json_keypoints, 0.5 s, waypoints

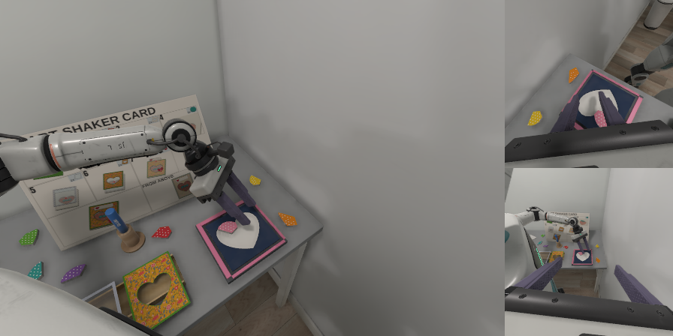R 247 -171 455, 46 66 -59, 77 -63 -10, 128. L 449 167 77, 7 -54 -84, -99 -13 0, 48. Base. Head 22 44. Camera 146 31 554, 67 27 -69, 37 -93 0
{"right": {"points": [191.4, -250.7, 525.2, 189.4, -124.6, 462.3, 303.7, -217.4, 446.8]}, "left": {"points": [441.0, 231.4, 177.8, 415.7, 162.3, 77.1, 483.2, 171.4, 76.9]}, "base": [0.0, 0.0, 0.000], "head": [0.382, 0.767]}

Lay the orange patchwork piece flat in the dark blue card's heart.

{"right": {"points": [191.6, -251.1, 525.2, 189.5, -124.9, 462.3, 303.8, -217.6, 446.7]}, "left": {"points": [490.4, 136.5, 172.7, 467.4, 78.9, 64.5, 534.1, 92.7, 64.4]}}
